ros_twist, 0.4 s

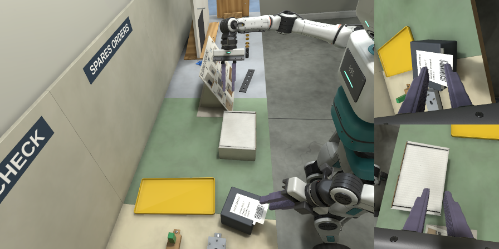R 568 -88 240, 0 50 -87, 100 0 0, 27. L 414 381 126, 61 -20 -76, -76 10 -64, 30. Base. Camera 499 795 891, 23 -69 -69, -97 -18 -14

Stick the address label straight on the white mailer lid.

right_twist: {linear: {x: 0.000, y: 0.000, z: 0.000}, angular: {x: 0.00, y: 0.00, z: 0.00}}
right_gripper: {position: 0.027}
left_twist: {linear: {x: -0.041, y: 0.047, z: -0.093}, angular: {x: 0.16, y: -0.21, z: -0.20}}
left_gripper: {position: 0.030}
cmd_vel: {linear: {x: 0.000, y: 0.000}, angular: {z: 0.000}}
